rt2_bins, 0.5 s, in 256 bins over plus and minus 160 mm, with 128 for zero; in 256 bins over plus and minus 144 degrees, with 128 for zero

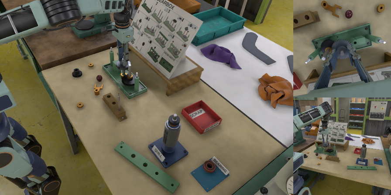R 613 -58 134, 0 0 -100, 10 99 0, 34. Base. Camera 65 -837 826, 48 52 -71, 76 -64 5

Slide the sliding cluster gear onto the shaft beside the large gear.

0 128 128 96 128 128 128 207 128 128 128
